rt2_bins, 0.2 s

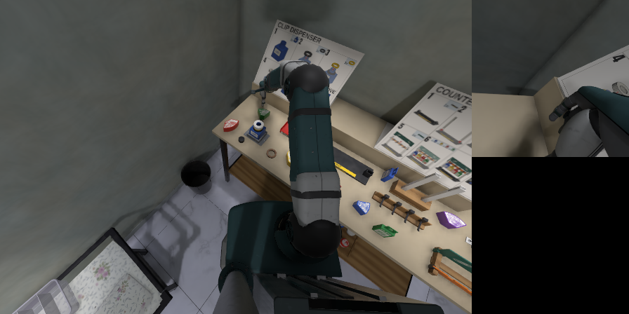R 765 63 75, 0 -1 -100, 100 9 0, 44, tips 15 6 124, 15 88 125, 6 43 74. Base. Head 2 62. Camera 5 176 804, 47 2 -88, 4 -100 0

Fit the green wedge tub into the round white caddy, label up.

0 115 126 128 123 126 135 137 128 128 128 128 128 128 128 128 128 128 128 128 128 128
